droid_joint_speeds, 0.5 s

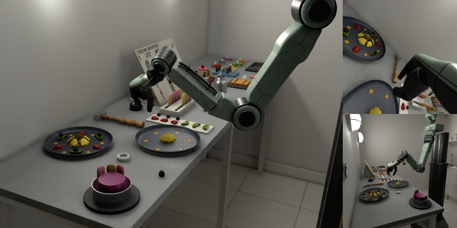R joints -20 21 108 -38 -99 17, 638 69 148, -3 -32 -95, 95 -32 8, 15, tips 19 32 149, 20 80 150, 8 52 89, -13 48 79. Torso joints 731. Base. Camera 35 1364 672, 33 -87 -36, -93 -37 3

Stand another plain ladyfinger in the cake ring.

[0.50, -0.09, 0.11, 0.29, 0.25, -0.46, 0.86, 0.000, 0.000, 0.000, 0.000, 0.000, 0.000, 0.000, 0.000, 0.000, 0.000, 0.000, 0.000, 0.000, 0.000, 0.000, 0.000]
